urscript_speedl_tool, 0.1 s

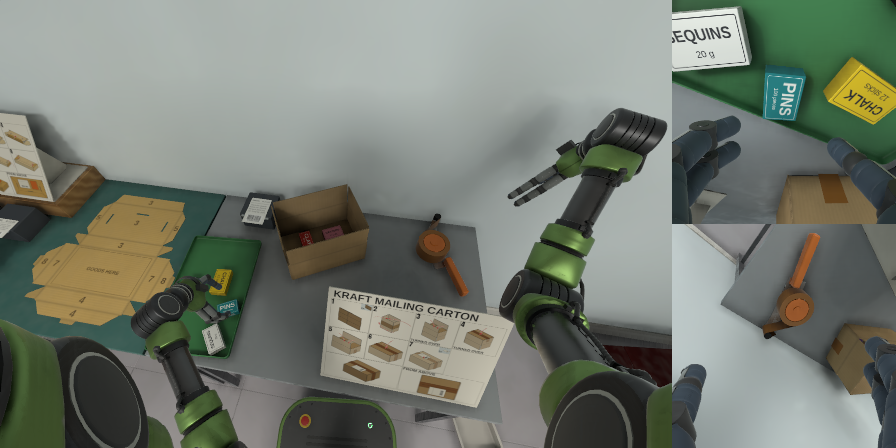R 496 549 512, -36 92 14, -76 -20 -61, 126, tips 0 -75 146, 12 74 147, -12 74 147. L -337 815 319, 30 93 21, -36 -9 93, 72, tips 0 45 145, 12 -44 147, -12 -44 147. Base. Camera 908, 0 81 59, 100 0 0

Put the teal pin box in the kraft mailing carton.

speedl(in_tool([0.000, 0.000, 0.000, 0.00, 0.00, 0.00]), a=5) # right
rq_move(0) # right
set_thumb([0.000, 0.000, 0.000]) # right
set_index([0.000, 0.000, 0.000]) # right
set_middle([0.000, 0.000, 0.000]) # right
speedl(in_tool([0.038, 0.000, 0.132, 0.20, 0.24, -0.03]), a=5) # left
rq_move(129) # left
set_thumb([0.000, 0.000, 0.000]) # left
set_index([0.000, 0.000, 0.000]) # left
set_middle([0.000, 0.000, 0.000]) # left
set_base([0.000, 0.000, 0.00])
